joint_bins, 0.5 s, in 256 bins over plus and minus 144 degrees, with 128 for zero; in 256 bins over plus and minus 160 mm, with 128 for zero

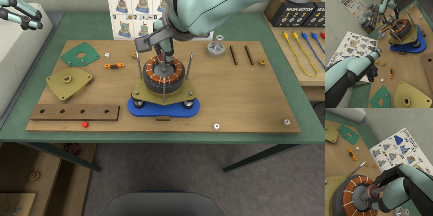R joints 148 48 -114 118 98 -56 100, 489 -4 982, 2 -2 -100, 94 33 1, 26, tips 13 19 104, 20 57 105, 5 57 105. L joints 132 100 -107 106 148 -69 -12, 501 298 1025, 0 0 -100, -57 82 0, 0, tips 54 -80 67, 19 -53 79, 4 -54 83. Torso joints 149. Base. Head 0 46. Camera 202 2 1240, 49 0 -87, 0 -100 0

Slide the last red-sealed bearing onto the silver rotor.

126 127 127 129 123 128 132 38 127 121 130 128 132 129 128 132 129 128 128 128 128 128 128 128 0 128 128 128 128 128 128 128 128 128 128 128 128 128 128 128
